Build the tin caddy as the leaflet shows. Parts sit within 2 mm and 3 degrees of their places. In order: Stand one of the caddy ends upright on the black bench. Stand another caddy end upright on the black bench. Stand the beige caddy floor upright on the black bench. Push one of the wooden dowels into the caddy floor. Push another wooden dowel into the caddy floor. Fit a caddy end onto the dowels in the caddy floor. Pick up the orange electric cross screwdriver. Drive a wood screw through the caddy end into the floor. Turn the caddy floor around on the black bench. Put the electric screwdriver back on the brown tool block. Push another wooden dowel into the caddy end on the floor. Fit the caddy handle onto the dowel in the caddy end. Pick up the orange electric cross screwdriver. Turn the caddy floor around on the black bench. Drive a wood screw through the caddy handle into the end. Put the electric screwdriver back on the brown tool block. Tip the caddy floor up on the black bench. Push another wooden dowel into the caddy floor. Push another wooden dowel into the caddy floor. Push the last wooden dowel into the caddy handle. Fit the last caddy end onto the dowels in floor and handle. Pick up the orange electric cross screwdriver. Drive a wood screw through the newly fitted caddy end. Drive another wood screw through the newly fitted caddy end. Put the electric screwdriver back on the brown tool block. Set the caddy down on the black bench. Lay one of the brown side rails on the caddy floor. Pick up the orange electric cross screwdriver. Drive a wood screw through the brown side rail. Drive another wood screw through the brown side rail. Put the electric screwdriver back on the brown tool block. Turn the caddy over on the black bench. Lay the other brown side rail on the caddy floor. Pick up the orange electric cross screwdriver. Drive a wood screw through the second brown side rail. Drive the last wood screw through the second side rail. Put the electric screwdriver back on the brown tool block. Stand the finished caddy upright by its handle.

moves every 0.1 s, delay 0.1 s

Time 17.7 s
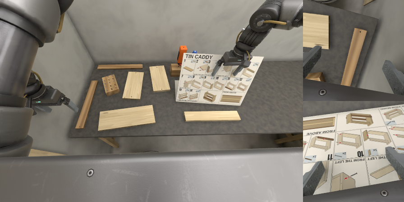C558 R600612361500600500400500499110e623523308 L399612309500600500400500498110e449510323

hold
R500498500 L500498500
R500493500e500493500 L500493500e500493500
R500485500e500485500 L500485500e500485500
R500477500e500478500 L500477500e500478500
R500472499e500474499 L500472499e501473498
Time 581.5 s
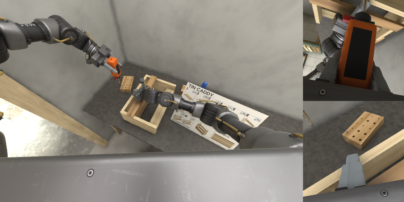C558 R470656370446556562576500566000e571617304 L452609376575564484521499598042e388542321

L482538557500465501500e496537498
L485547546500466501500e494539497
L489550529500473500500e494539494
L493546515500481499500e496535493
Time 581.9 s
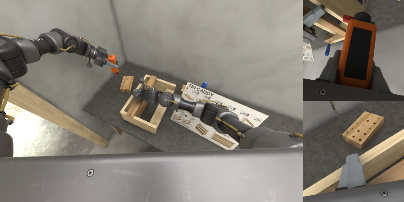C558 R470655370446556562575500566000e571617304 L445627398574565520473500596042e387557321

L497535506500490500500e501525498
L500522502e503515498
L502510500e503507501
L500504500e501502501
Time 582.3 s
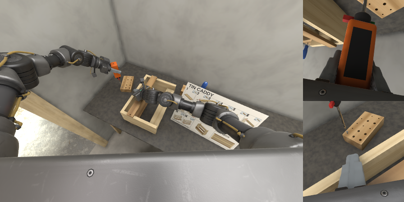C558 R470655370446556562576500566000e571617304 L445637399572564527465500594042e388564320

Le500499500
hold
hold
hold
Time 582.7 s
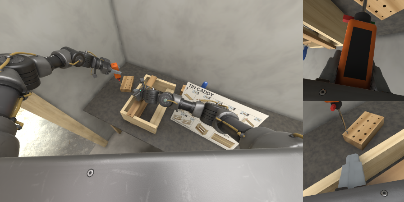C558 R470655370446556562576500566000e571617304 L445637400572564527465500594042e388564320

L501500500
L501502500
L502504500
L502505501
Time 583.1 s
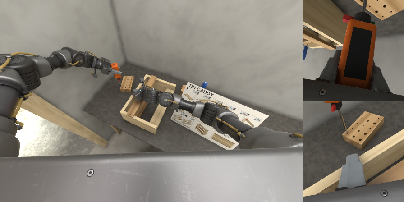C558 R470655370446556562576500566000e571617304 L445638399572564527465500594042e388565320

L501505501
L500505500
L500504500
L500505500
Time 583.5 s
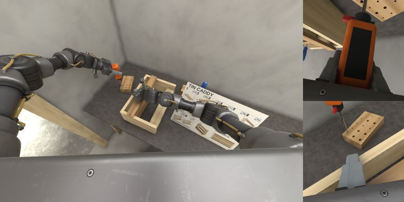C558 R470655370446556562576500566000e571617304 L445639400572564527465500594042e389566321

hold
hold
hold
hold
